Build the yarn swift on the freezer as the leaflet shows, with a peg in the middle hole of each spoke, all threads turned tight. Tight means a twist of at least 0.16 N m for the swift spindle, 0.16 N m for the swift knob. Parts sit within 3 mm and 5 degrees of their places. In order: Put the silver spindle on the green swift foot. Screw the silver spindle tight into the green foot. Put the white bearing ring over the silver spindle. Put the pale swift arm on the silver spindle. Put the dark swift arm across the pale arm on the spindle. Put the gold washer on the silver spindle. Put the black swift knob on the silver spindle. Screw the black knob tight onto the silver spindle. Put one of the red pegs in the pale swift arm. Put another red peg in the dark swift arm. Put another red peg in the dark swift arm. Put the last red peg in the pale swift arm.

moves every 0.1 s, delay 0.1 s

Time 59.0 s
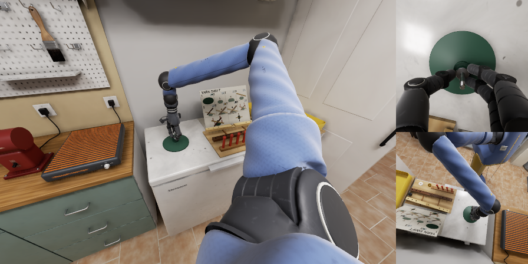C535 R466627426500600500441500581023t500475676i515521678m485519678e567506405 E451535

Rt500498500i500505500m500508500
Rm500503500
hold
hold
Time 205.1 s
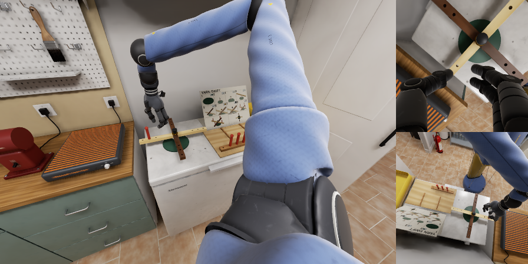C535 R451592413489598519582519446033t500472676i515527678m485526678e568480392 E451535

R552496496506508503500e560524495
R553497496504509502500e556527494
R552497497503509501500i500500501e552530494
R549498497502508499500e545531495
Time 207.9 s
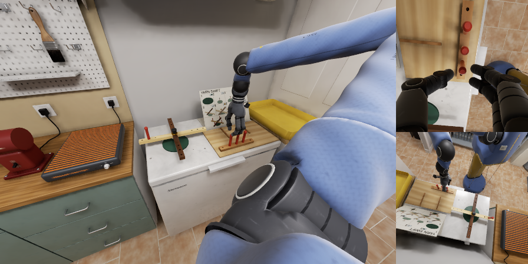C535 R554606412499600500540500408033t500471677i515527678m485526678e638486350 E451535

hold
R499506499
R498513499m500501500
R498517499t500503499i500498500m500498500
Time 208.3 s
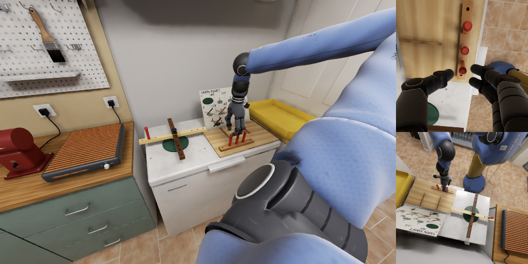C535 R553608412500600500540500408033t500471677i515527678m485526678e637488352 E451535

R499517499t500503500i500497500
R499516499t500502500i500499500m500499500
R499515498t500504499i500497499m500497499
R500513498t500500501i500500501m500501500
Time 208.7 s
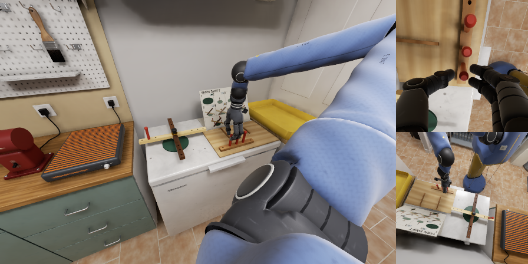C535 R553615412500600500540500408029t500474676i515525678m485525678e637491354 E451535

R501510498t500503500i500498500m500498500
R500505498m500499501
Rm500499500
Rt500505498i500495499m500497499
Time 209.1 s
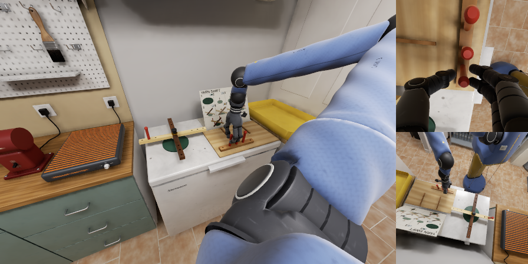C535 R553620412500600500540500408024t500477676i515523678m485524678e637493356 E451535

Rt500504500i500496500m500496500
Ri500496501
Rt500502501i500496501m500497501
Rt500504500i500495500m500496500
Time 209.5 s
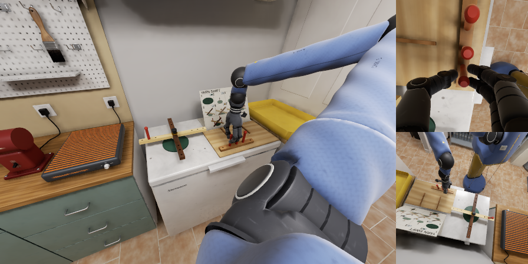C535 R553620412500600500540500408016t500481676i515519678m485520678e637493356 E451535

Rt500504500i500494499m500495500
Rt500504500i500494500m500495500
Rt500504500i500495500m500495500
Rt500504500i500495500m500495500
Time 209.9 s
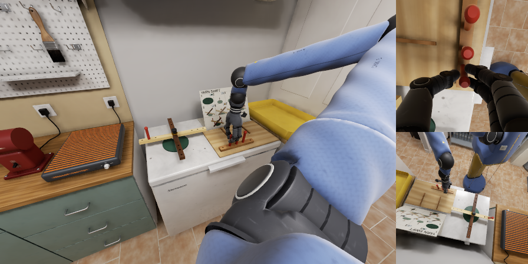C535 R553620412500600500540500408006t500485676i515513678m485515678e637493356 E451535

Rt500501500i500499500m500499500
Rt500503499i500497499m500498499
Rt500506497i500495498m500495498
Rt500508496i500493497m500494497
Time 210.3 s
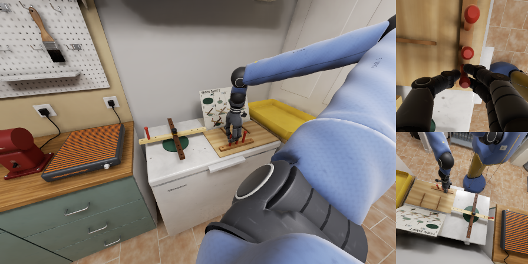C535 R553620412500600500540500408003t500486676i515511678m485514678e637493356 E451535

R500498499i500494497
R500495499t500508497i500495498m500493497
R500491499i500495498m500493498
R500488499
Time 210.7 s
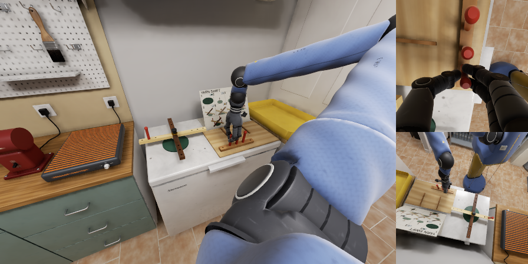C535 R553619412499600500540500408001t500488676i515509677m485513678e637492355 E451535

R500486498
R500485498
R500487498
R499492499
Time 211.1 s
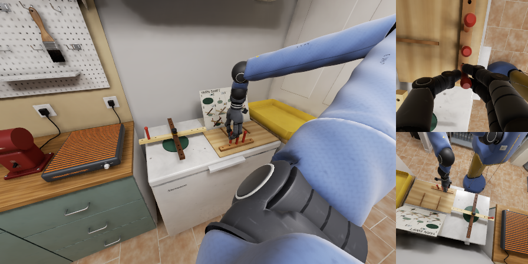C535 R553613412500600500540500408001t500488676i515509677m485513678e637490353 E451535

R499496499
hold
hold
R499490499
R496482501502499500500
